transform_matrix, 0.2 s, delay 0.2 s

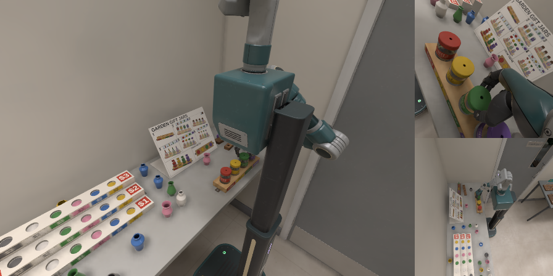R 184 -298 103, 2 2 -100, 83 56 3, 48, tips 13 16 124, 24 79 125, 6 78 125, -10 43 56, -22 42 51. Base. Camera -241 550 780, 55 -65 -53, -76 -65 3
matrix: -0.564 0.826 0.018 0.184 0.826 0.563 0.022 -0.298 0.008 0.028 -1.000 0.103; gripper: 0.048; thumb: 0.013 0.016 0.124; index: 0.024 0.079 0.125; middle: 0.006 0.078 0.125; ring: -0.010 0.043 0.056; little: -0.022 0.042 0.051
base: 0.000 0.000 0.000

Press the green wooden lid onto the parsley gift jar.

matrix: -0.564 0.826 0.017 0.184 0.826 0.563 0.021 -0.298 0.008 0.026 -1.000 0.101; gripper: 0.033; thumb: 0.021 0.062 0.107; index: 0.021 0.054 0.119; middle: 0.006 0.055 0.118; ring: -0.011 0.042 0.056
